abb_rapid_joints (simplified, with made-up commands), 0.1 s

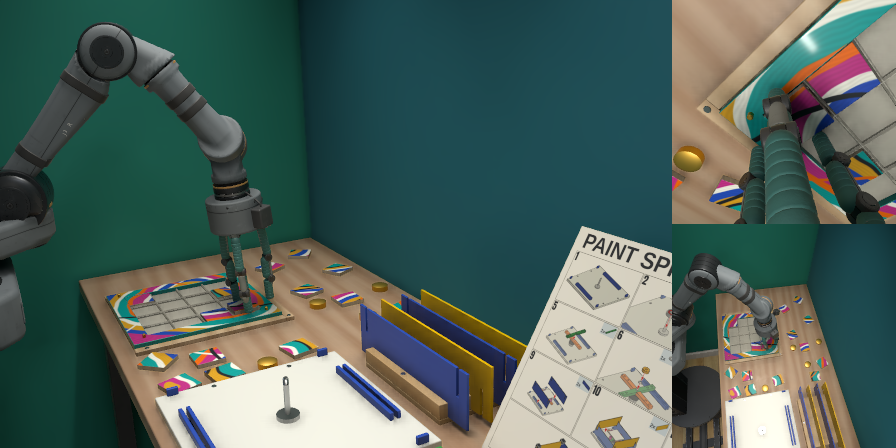R joints -40 54 31 112 -8 38 65, 546 18 33, 9 0 -100, -100 0 -9, 57. Torso joints 683. Base. Camera 138 -1195 522, 42 87 -27, 89 -45 -5
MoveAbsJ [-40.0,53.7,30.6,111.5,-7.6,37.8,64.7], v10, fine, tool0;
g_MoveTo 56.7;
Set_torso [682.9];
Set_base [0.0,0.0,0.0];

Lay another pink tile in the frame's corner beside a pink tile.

MoveAbsJ [-40.0,53.7,30.9,111.6,-7.4,37.5,64.7], v20, fine, tool0;
g_MoveTo 55.1;
Set_base [0.0,-0.1,0.0];
